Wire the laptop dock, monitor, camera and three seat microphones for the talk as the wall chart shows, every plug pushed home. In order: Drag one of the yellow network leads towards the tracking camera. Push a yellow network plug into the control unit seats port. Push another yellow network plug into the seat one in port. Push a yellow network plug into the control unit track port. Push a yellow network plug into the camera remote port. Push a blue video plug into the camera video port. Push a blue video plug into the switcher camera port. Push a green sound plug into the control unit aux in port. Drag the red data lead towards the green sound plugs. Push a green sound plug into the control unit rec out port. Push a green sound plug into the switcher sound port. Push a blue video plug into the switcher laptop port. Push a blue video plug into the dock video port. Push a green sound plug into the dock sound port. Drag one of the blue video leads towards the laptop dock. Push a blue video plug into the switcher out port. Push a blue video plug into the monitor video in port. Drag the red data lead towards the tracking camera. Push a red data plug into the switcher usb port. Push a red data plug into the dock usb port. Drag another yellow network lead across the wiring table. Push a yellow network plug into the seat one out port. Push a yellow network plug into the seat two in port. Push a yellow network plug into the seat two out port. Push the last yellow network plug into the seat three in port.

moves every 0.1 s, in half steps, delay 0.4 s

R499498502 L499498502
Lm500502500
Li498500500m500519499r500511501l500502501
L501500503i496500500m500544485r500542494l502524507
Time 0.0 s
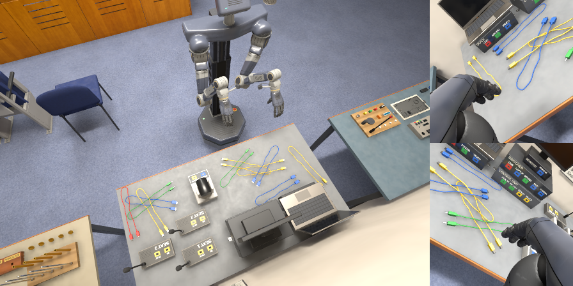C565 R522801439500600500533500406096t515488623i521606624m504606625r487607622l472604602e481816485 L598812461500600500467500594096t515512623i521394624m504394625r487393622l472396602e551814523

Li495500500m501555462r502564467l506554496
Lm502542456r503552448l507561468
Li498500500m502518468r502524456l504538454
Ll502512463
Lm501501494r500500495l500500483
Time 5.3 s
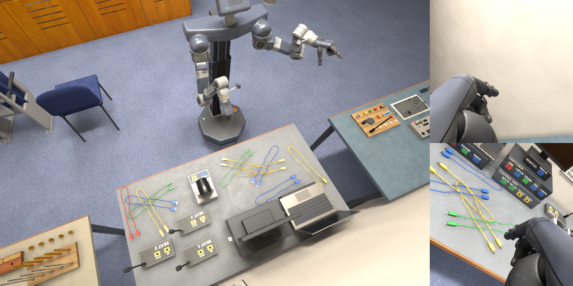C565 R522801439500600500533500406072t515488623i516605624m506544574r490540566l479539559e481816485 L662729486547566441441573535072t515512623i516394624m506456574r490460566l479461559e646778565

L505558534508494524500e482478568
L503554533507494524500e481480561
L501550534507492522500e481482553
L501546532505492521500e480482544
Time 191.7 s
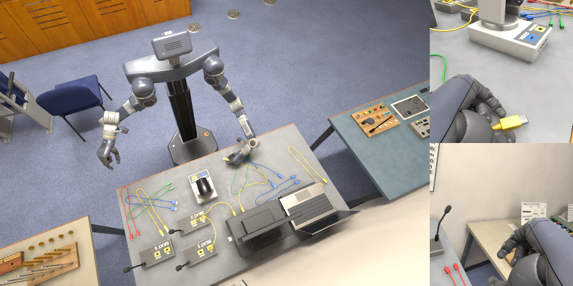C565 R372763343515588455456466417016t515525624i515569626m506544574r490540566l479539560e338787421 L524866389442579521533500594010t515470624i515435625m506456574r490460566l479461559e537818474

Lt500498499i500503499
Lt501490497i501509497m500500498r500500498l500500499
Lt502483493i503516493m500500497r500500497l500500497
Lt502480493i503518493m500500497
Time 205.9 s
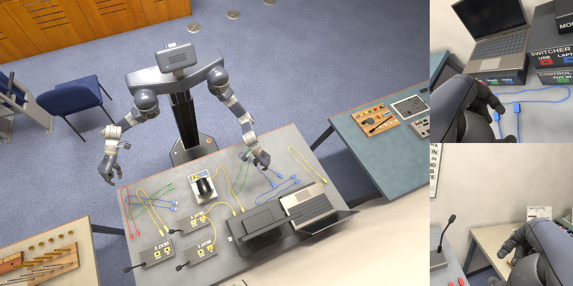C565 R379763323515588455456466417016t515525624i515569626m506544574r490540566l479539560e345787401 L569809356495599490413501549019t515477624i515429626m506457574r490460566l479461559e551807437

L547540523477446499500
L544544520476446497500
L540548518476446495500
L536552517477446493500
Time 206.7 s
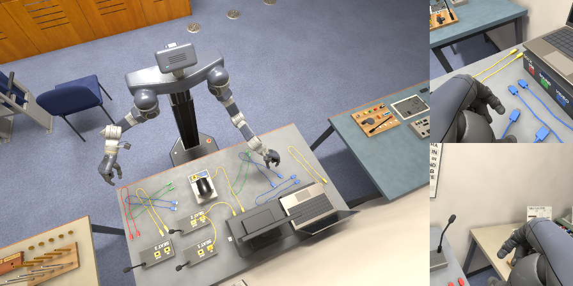C565 R379763323515588455456466417016t515525624i515569626m506544574r490540566l479539560e345787401 L592826364514589456405500470019t515477624i515429626m506457574r490460566l479461559e539818445

L526580504495454496500
L522570500498472499500
L515554500
L508530501
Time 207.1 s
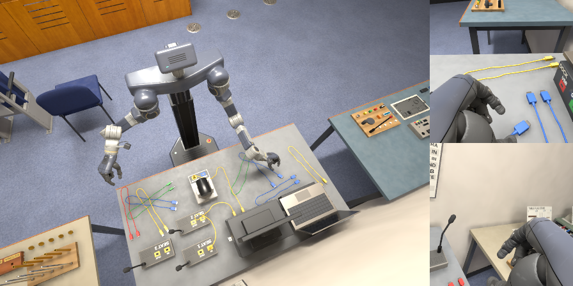C565 R379763323515588455456466417016t515525624i515569626m506544574r490540566l479539560e345787401 L601841366542580456428500431019t515477624i515429626m506457574r490460566l479461559e536819441

L501508503500500500500
hold
hold
hold
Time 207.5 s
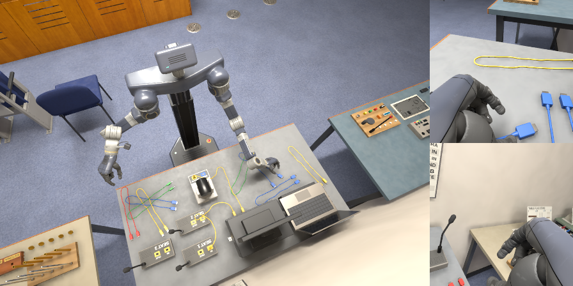C565 R379763323515588456456466417016t515525624i515569626m506544574r490540566l479539560e345787401 L605855366549579463440500420019t515477624i515429626m506457574r490460566l479461559e536817436

hold
L514518493
L526536483
L526540483500498500500
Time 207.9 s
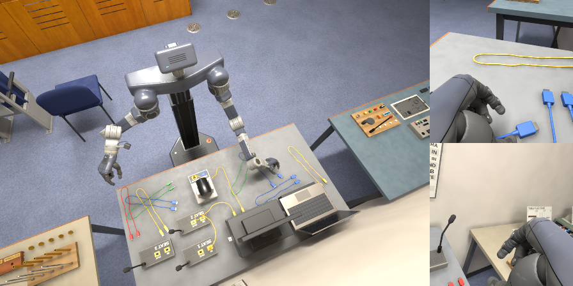C565 R379763323515588455456466417016t515525624i515569626m506544574r490540566l479539560e345787401 L605856366550579463440500420019t515477624i515429626m506457574r490460566l479461559e536817436

L522532487
L517524490
L512518492
L505510498
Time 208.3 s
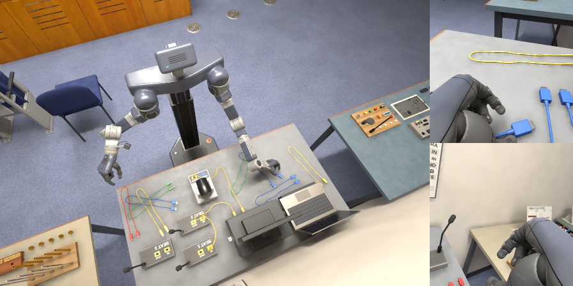C565 R379763323515588455456466417016t515525624i515569626m506544574r490540566l479539560e345787401 L608860364550579463440500420019t515477624i515429626m506457574r490460566l479461559e538814433

hold
hold
Li500500499
hold
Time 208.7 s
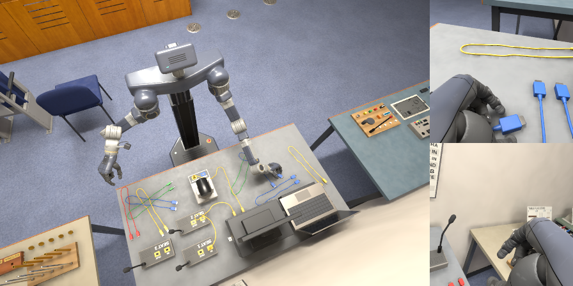C565 R379763323515588455456466417016t515525624i515569626m506544574r490540566l479539560e345787401 L612866361550579464441500419019t515477624i515429626m506457574r490460566l479461559e539810427

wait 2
Lt500497500i500503500
Lt500496500
hold
Lt499497500i499503500
Lt499497500i500503500
Lt499497500i500503500
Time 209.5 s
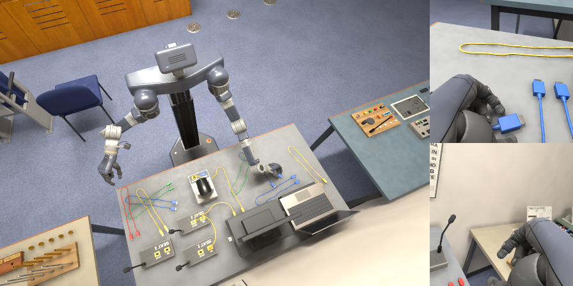C565 R379763323515588455456466417016t515525624i515569626m506544574r490540566l479539560e345787401 L612866361550579464441500419018t515477624i515430625m506457574r490460566l479461559e539810427

Lt499497500i500504500
Lt499496500
Li500504500
Lt499496500i500499500
Lt500494498i501507498m500500499l500500499
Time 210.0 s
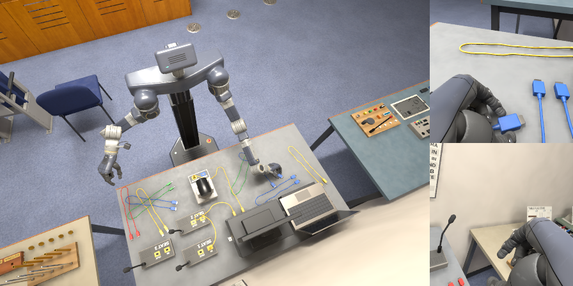C565 R379763323515588455456466417016t515525624i515569626m506544574r490540566l479539560e345787401 L612866361550579464441500419011t516471624i515434625m506457574r490460566l479461559e539810427

L500502504t501486495i503515495m500500497r500500497l500500497
Lt501483494i503519494
Lt500490497i502510497m500500497r500500497
Lt499492498i500507498m500500497r500500497l501499498
Lm500500497l501499498
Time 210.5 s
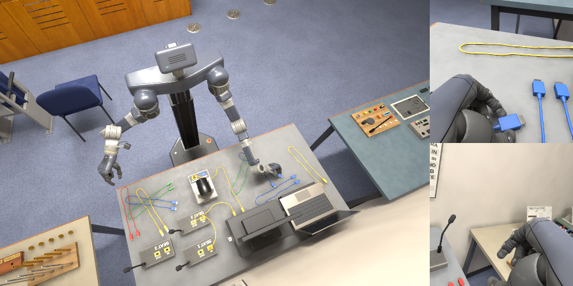C565 R379763323515588455456466417016t515525624i515569626m506544574r490540566l479539560e345787401 L612866361550579464441500419007t516469625i515436625m506457574r490460566l479461559e539810427

Li501508498m500500497r500500497l501499498
L499496502t500489497i502511497m500500497r500500497l500500498
L496474498500502500500t500486496i502513496m500500497l500500498
L493446495500506500500t501489497i502511497m500500497r500499497l500500498
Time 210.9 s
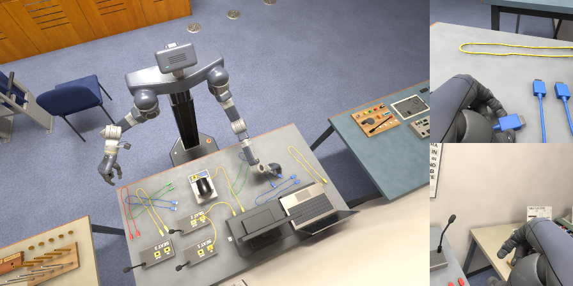C565 R379763323515588455456466417016t515525624i515569626m506544574r490540566l479539560e345787401 L612866361550579464441500419006t516469624i516437625m507457570r490460562l479460556e539810427

L485420494499518502500t501492498i501508498m500500497l500499498
L475404492499532502500e504524549
L464402492501544503500t501490497i501510497m500499498r500499499l500499499
L452406491504554506500t501488496i502513496
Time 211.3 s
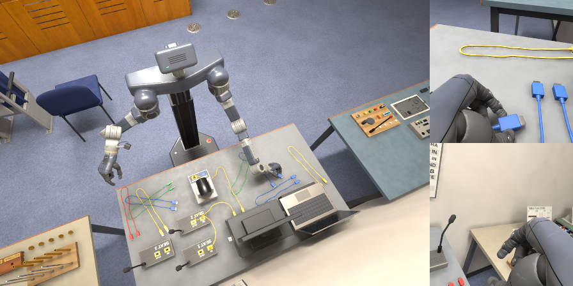C565 R379763323515588455456466417016t515525624i515569626m506544574r490540566l479539560e345787401 L611863361549579463440500420006t515468624i516437625m507456566r490460559l479460553e539811428

L445418491509558510500t501486496i502515495m500499499r500499499
L443432492513556512500t502484495i503517494r499498499
L440444493517556511500t502482494i503519493
L439452497520556510500t502481493i504520492
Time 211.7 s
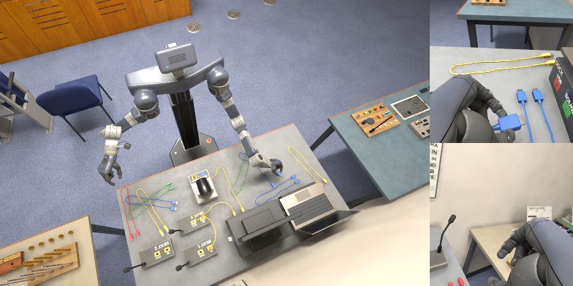C565 R379762323515588455456466417016t515525624i515569626m506544574r490540566l479539560e345787401 L604843358536580452421499438007t516468624i515437625m507456563r490459557l478459551e539816438

L438460499523554507500e521490502
L435466500524554505500i503519493e522486498
L433470501523554503500e519488495
L431474500522556500500t502482494i501518493
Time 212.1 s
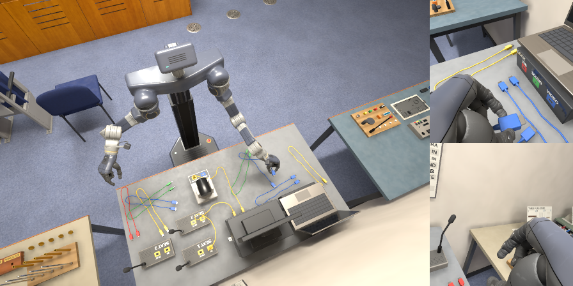C565 R379763323515588455456466417016t515525624i515569626m506544574r490540566l479539560e345787401 L590829356508587452403496476006t516468624i516438625m507455563r490457556l478458551e539818443

L430478502523556496500t502486496i501514495
L428480503522554494500t502484495i502516494
L427484505521554491500t501489497i502511497
L427488505520554489500t500491498i501508498
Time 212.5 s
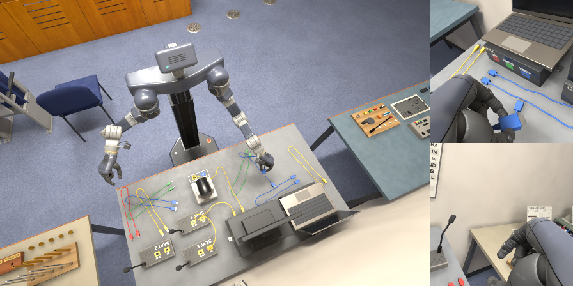C565 R379763323515588455456466417016t515525624i515569626m506544574r490540566l479539560e345787401 L575823357490594468401494515006t516468624i517438625m507455563r490457556l478458551e543816443

L426488507519554486500t500492498e510488491
L425490509517554485500i501508498e510488491
L427494509514552482500i501509497e506492491
L425496510513552479500i501508498
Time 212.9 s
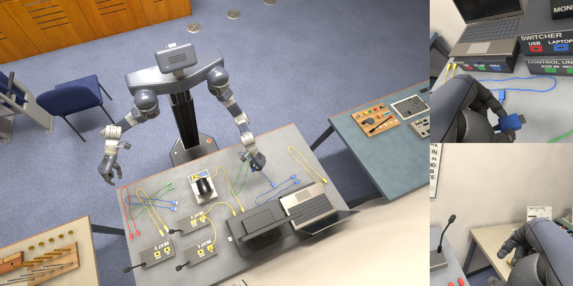C565 R379763323515588455456466417016t515525624i515569626m506544574r490540566l479539560e345787401 L559819358487599490415494553007t516469624i516438625m507455563r490457556l478458551e545814441

L425496510511552479500
L426498513508552475500
L428500514504552474500
L428502514502552473500
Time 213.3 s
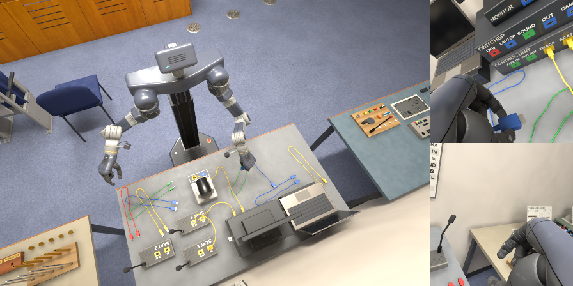C565 R379763323515588455456466417016t515525624i515569626m506544574r490540566l479539560e345787401 L543818360499600505442495581007t516469624i515437625m507455563r490457556l478458551e546812439

L429504516500552474500e503496499
L429506516498552473500
L431508515496550472500
L433510516493550474500
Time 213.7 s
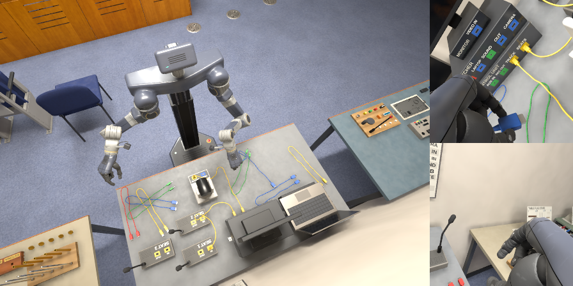C565 R379763323515588455456466417016t515525624i515569626m506544574r490540566l479539560e345787401 L528817362521597506477499597007t516469624i515437625m507455563r490457556l478458551e546812438

L435512517492550473500
L437512518489550474500e511496515
L439516516486550475500e518494518
L442520515484550476500e522492520
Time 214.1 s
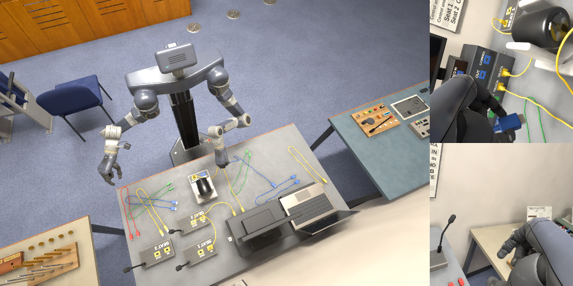C565 R379763323515588455456466417016t515525624i515569626m506544574r490540566l479539560e345787401 L513819364542591492516501599007t516469624i515437625m507455563r490457556l478458551e546812438

L443524513483552478500
L446526511482552480500i501509497
L449534508483552482500t500489497i502512496
L453544505484552485500t500487496i502514495
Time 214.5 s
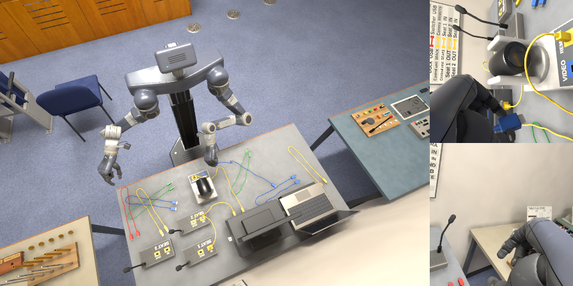C565 R378763323515588455456466417016t515525624i515569626m506544574r490540566l479539560e345787401 L499822367551579467552502585007t516469624i515437625m507455563r490457556l478458551e548811441

L459560494489548489500t501484495i503515495
L466576484495538496500t501482494i503517494
L475572481500524500500t501480493i503519493
L487558484
